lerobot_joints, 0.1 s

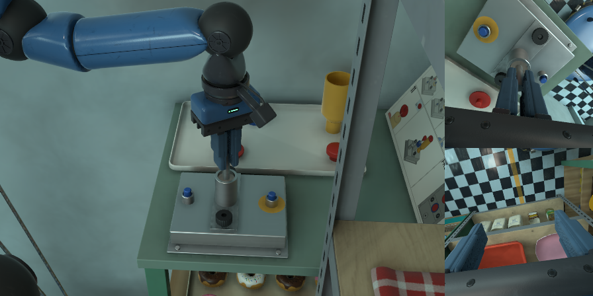R joints 20 -12 119 0 -107 -20, 341 -310 161, 0 0 -100, 0 100 0, 94. L joints -8 4 97 0 -101 128, 460 164 134, 0 0 -100, -86 -51 0, 11. Torso joints 845. Base. Camera 518 -504 682, -7 78 -62, 100 9 -1
{"right_j1.pos": 19.9, "right_j2.pos": -11.7, "right_j3.pos": 118.8, "right_j4.pos": 0.0, "right_j5.pos": -107.2, "right_j6.pos": -19.9, "right_grip.pos": 100, "left_j1.pos": -7.7, "left_j2.pos": 4.4, "left_j3.pos": 97.1, "left_j4.pos": 0.0, "left_j5.pos": -101.4, "left_j6.pos": 128.4, "left_grip.pos": 11, "t1.pos": 845.0, "forward.pos": 0.0, "left.pos": 0.0, "turn_left.pos": 0.0}

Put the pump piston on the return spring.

{"right_j1.pos": 19.9, "right_j2.pos": -11.6, "right_j3.pos": 118.8, "right_j4.pos": 0.0, "right_j5.pos": -107.2, "right_j6.pos": -19.9, "right_grip.pos": 100, "left_j1.pos": -7.6, "left_j2.pos": 4.4, "left_j3.pos": 97.0, "left_j4.pos": 0.0, "left_j5.pos": -101.4, "left_j6.pos": 128.2, "left_grip.pos": 25, "t1.pos": 845.0, "forward.pos": 0.0, "left.pos": 0.0, "turn_left.pos": 0.0}
